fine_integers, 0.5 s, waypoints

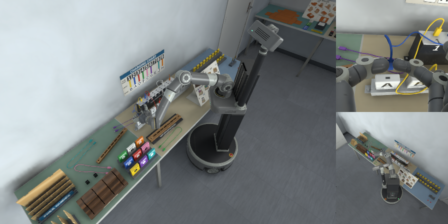R 780 175 169, 61 -66 -45, -71 -70 7, 5, tips 0 -17 158, 30 95 176, 0 11 161, -30 95 177. Base. Camera 493 1219 1442, 2 -65 -76, -100 -3 0
78034,17531,16869,21791,-8510,13002,500,0,-1694,15807,3034,9469,17633,0,1137,16138,-3034,9510,17663,0,0,0

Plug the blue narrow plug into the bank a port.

77994,17664,16206,21848,-9007,12740,0,0,-1193,15508,3034,9421,17579,0,338,15740,-3034,9504,17668,6,0,-1
